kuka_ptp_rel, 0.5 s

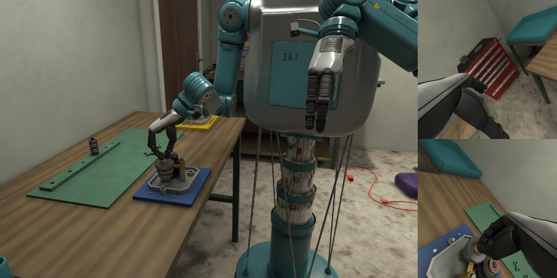R joints -2 9 -2 125 -28 -104 61, 354 -351 117, 1 -2 -100, 39 -92 2, 2, tips 15 39 124, 24 56 125, 6 57 125. L joints 63 18 -54 115 32 -111 63, 468 66 316, 0 0 -100, -100 0 0, 96, tips 15 12 123, 21 -106 124, 4 -106 125. Torso joints 420. Base. Camera 1014 95 471, -85 -38 -37, -40 91 -2

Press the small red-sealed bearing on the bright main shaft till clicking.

R: PTP_REL {A1 -0.84, A2 -0.23, A3 0.12, A4 -1.94, A5 0.09, A6 2.45, A7 1.17}
R: GRIP(13.0)
R: SET_thumb({thumb_x 0.3, thumb_y -2.9, thumb_z -0.3})
R: SET_index({index_x 0.1, index_y 2.6, index_z 0.0})
R: SET_middle({middle_x -0.1, middle_y 1.0, middle_z 0.1})
L: PTP_REL {A1 0.17, A2 -0.26, A3 -0.10, A4 -0.51, A5 -0.04, A6 0.11, A7 -0.11}
